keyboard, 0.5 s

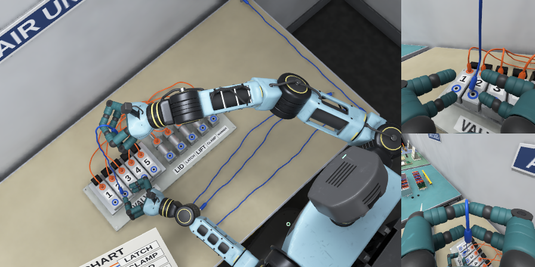R -284 1124 401, -93 34 -11, -11 0 99, 0, tips 19 -4 109, 19 6 111, -19 11 109, -19 -11 108. L -314 1601 353, -93 14 35, 36 11 92, 30, tips 19 23 109, 19 -23 109, -19 -23 109, -19 23 109. Base. Camera 1703, -4 94 33, 100 4 0

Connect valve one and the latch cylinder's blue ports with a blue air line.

L> a13 f4 w13 k4 q1 l1 x1
